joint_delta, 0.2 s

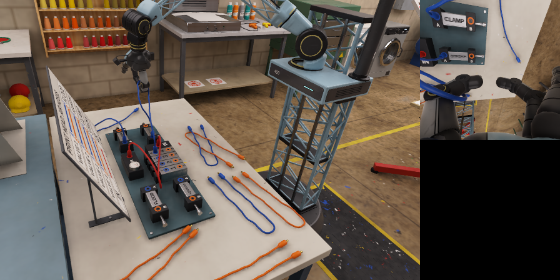R joints 46 56 52 86 122 -67 -70, 790 -244 226, -5 -18 -98, 2 -98 18, 25, tips 0 -26 158, 30 124 157, 0 22 159, -30 124 157. Torso joints 638. Base. Camera 1157 931 746, -46 -71 -54, -87 49 8

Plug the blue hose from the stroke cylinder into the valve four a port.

R535548502482459510327501t500500500i500500500m500501500r500501499 B500500500
